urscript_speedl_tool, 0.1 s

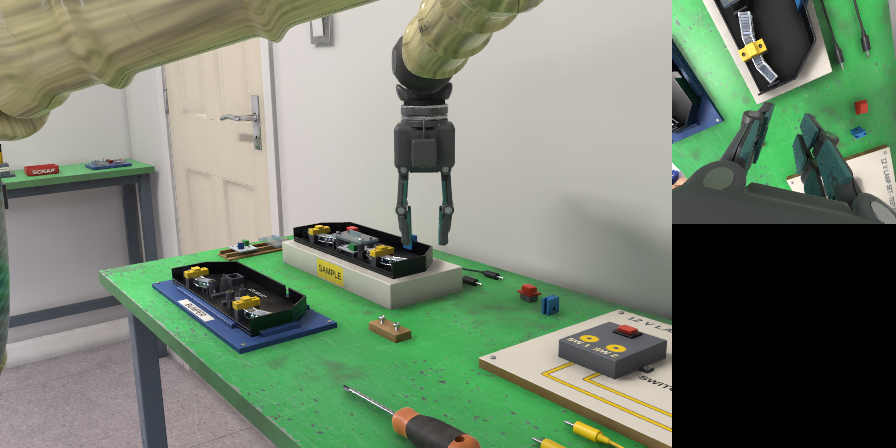R 116 228 947, -1 100 0, 99 1 -14, 38. Camera 350, -1 22 97, 100 4 0

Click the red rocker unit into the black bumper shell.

speedl(in_tool([0.043, 0.252, 0.023, 0.01, 0.00, -0.89]), a=5)
rq_move(170)
